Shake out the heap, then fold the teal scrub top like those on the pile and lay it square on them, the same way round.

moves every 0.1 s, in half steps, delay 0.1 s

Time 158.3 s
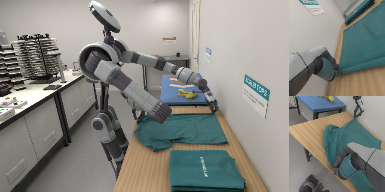C520 R473679605477597497597523511000t522551651i530568653m506571653e514621503 L636682624522597489473517595000t521449653i531439654m507437654e531588704

Rt500500501i500499500m500501500
R500498500500498500500t500492503i500503501m500503502
hold
R500500500t500495501
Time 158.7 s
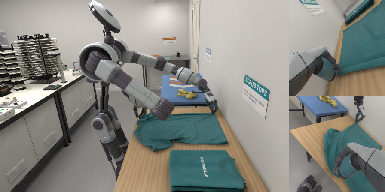C520 R475676606478597496596523516000t522549652i530569654m506570654e518617503 L636683624522597489473517595000t521449653i531439654m507437654e531588704

hold
hold
R507498508500494500500t500497500i500503500m500503500
R517494519502486498500t500494500i500506500m500506500
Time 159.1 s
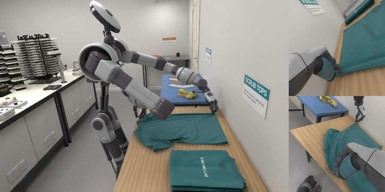C520 R475676606478597496596523516004t521546653i530570654m506570654e518616503 L636683624522597489473517595000t521449653i531439654m507437654e531588704

R528490530502476496500t500491500i500509500m500509500
R534488538502470496500t500489500i500511500m500511500e535454518
R539488543502468496500t500488500i500511500m500511500e539448521
R539488543502468496500t500488500i500511500m500511500e535448518
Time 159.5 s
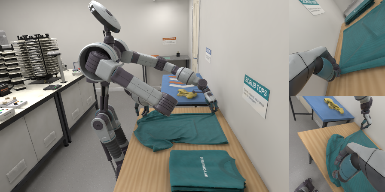C520 R481674612481598493592520533025t521536653i530581654m506581654e522611506 L636683624522597489473517595000t521449653i531439654m507437654e531588704

R537488542504466496500t500490500i500510500m500510500e531452514
R539486543504466496500e529450514
R539488543504466496500e527450512
R539488543504468496500e525452512
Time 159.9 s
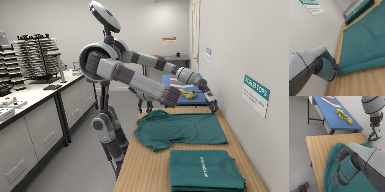C520 R489671621486599490582517554047t521525653i530592654m506592654e529600510 L636683624522597489473517595000t521449653i531439654m507437654e531588704

R537490540504468496500e521454509
R538494539504468496500e520458507
R538500539506466496500e516460503
R538504539508466497500e514466503
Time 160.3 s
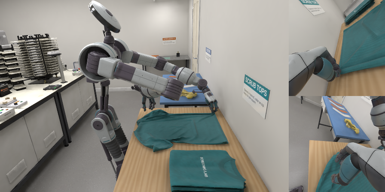C520 R497670629491599490568514572048t521524653i530592654m506593654e534591513 L636682624522597489473517595000t521449653i531439654m507437654e531588704

R536506536508468497500e512466503
R536506536508468499500e512466505
R536506536508468499500e511466509
R538506537508468499500
